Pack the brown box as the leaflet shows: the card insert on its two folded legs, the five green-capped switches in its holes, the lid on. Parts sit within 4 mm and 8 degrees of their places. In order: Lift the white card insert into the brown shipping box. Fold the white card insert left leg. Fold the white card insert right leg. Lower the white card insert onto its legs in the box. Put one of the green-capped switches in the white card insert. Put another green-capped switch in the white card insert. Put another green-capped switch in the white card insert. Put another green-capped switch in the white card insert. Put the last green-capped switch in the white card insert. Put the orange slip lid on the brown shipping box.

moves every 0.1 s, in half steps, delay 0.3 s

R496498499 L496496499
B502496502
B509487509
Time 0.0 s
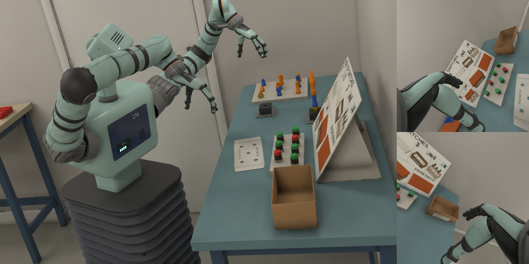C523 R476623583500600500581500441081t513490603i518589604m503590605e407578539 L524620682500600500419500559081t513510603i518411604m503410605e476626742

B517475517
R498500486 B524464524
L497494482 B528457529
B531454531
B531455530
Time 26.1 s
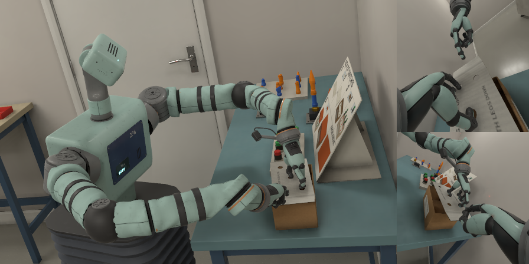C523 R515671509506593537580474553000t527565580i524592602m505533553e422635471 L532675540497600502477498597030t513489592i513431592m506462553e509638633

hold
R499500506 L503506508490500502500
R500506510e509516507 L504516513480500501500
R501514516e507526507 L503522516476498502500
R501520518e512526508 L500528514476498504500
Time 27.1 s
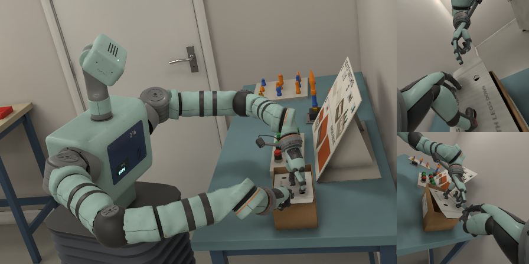C523 R517676512507593537581473553000t527565580i524592602m505533553e424640472 L532682543495598481479518596030t513489592i513431592m506462553e508650643

R498520498
R498520500
R499520506
R500516510
R500514512i500499501
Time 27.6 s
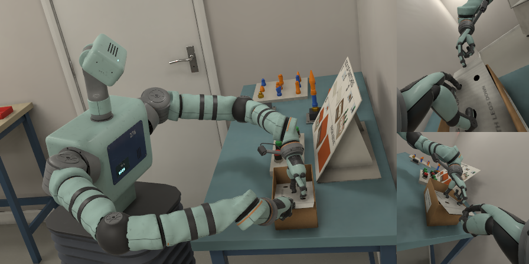C523 R517684513507593537581473552000t527565580i524593601m505533553e424645473 L532687543493596474479524595030t513489592i513431592m506462553e507655646

R501510516i500499501
R501508518
R501504518
R500498514 L498496498
R500486510 L498488498
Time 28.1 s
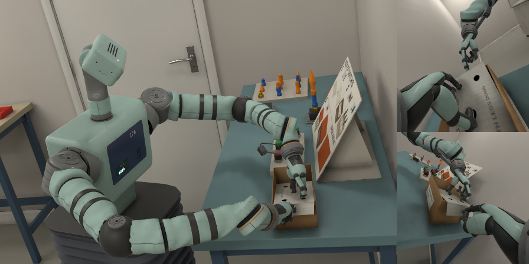C523 R517688515507592537581473552000t527565580i524592602m505533553e425648474 L532687544493596475479524595030t513489592i513431592m506462553e507655646

R497476507i501501499 L498478500
R496472503i502502499 L498470502
R496470503500498500500i502503499 L496470503
R499474506 L497474507
R500482512i502503499e511484504 L500480510
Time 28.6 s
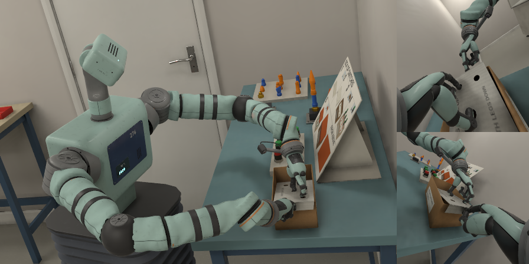C523 R518687518507593537581473552000t527565580i523590603m505533553e425647474 L533685543493596475479524595030t513489592i514431592m506462553e507654646

R501488518e511488506 L501490516
R502494522 L501496520
R501500518 L501500516
R498506512 L500506510
R497508507i501503498 L499510504
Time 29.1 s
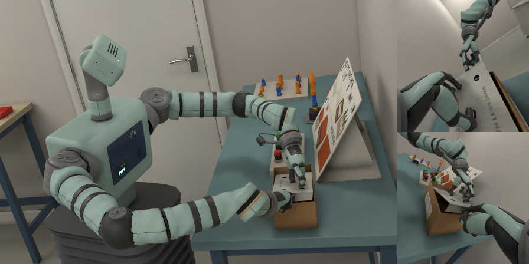C523 R518682520506593537581473553000t527565580i524591602m505533553e426643474 L533680546493596474479524595030t513489592i513431592m506462553e508651648

R498508500 L498510502
R496502488 L498506500
R492494479i501502499
R493494483
Ri499499501 L496496501
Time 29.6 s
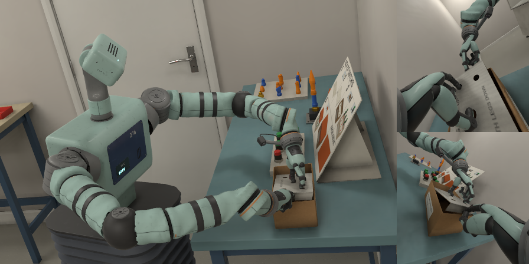C523 R518684523506593537581473553000t527565580i524592602m505533553e427644475 L533682548493596474479524595030t513489592i513431592m506462553e507652650

hold
hold
hold
Ri500499500
hold
